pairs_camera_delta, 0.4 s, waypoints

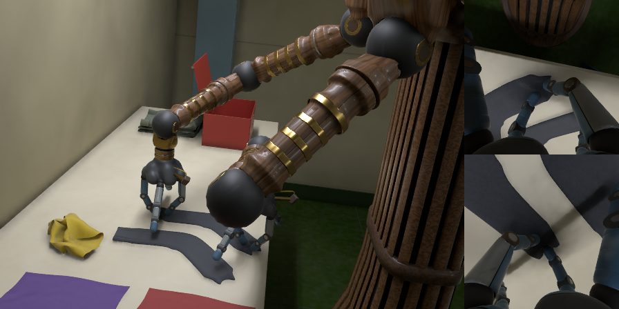R -221 176 1544, -9 93 35, -100 -9 0, 18, tips 0 -19 178, 146 0 158, 0 19 179, -144 0 159. L 51 253 1406, -9 93 35, 77 29 -57, 17, tips 0 18 179, 146 0 158, 0 -19 179, -146 0 158. Base. Camera 739, 9 -93 -35

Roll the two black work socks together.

R: position x=+4 y=+1 z=+0 grip=-14 thumb thumb_x=+0 thumb_y=+6 thumb_z=+0 index index_x=+1 index_y=+0 index_z=+0 middle middle_x=+0 middle_y=-9 middle_z=-1 ring ring_x=-2 ring_y=+0 ring_z=-2 | L: position x=-3 y=-1 z=+3 grip=-14 thumb thumb_x=+0 thumb_y=-8 thumb_z=+0 index index_x=+0 index_y=+0 index_z=+0 middle middle_x=+0 middle_y=+8 middle_z=+0 ring ring_x=+0 ring_y=+0 ring_z=+0 | base forward=+0 left=+0 turn_left=+0.0
